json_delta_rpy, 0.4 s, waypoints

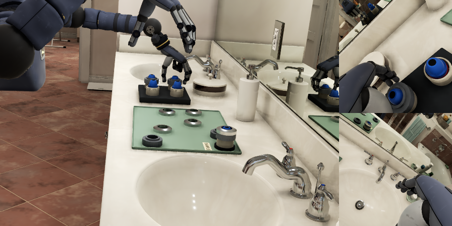R 391 -420 335, 0 0 -100, 98 -20 0, 96, tips 15 -12 123, 21 106 124, 4 106 125, -13 107 122, -28 104 102. L 613 400 63, 0 0 -100, -98 20 0, 64, tips 18 -6 125, 24 -85 126, 6 -86 126, -10 -42 58, -22 -41 52. Base. Camera 202 -1426 497, 21 93 -29, 98 -19 8

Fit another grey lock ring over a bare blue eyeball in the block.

{"right": {"position": {"x": 0.0, "y": 0.1, "z": 0.0}}, "left": {"position": {"x": -4.4, "y": -14.6, "z": 22.3}, "rotation": {"roll": 0.0, "pitch": 0.0, "yaw": -0.5}, "grip": 0.68, "thumb": {"thumb_x": -2.3, "thumb_y": -0.6, "thumb_z": 0.0}, "index": {"index_x": 0.0, "index_y": -1.3, "index_z": -0.1}, "middle": {"middle_x": 1.0, "middle_y": -1.0, "middle_z": 0.0}, "ring": {"ring_x": 0.0, "ring_y": 1.5, "ring_z": 7.3}, "little": {"little_x": 0.3, "little_y": 0.8, "little_z": 5.1}}, "base": {"forward": -0.1, "left": 0.0, "turn_left": 0.0}}
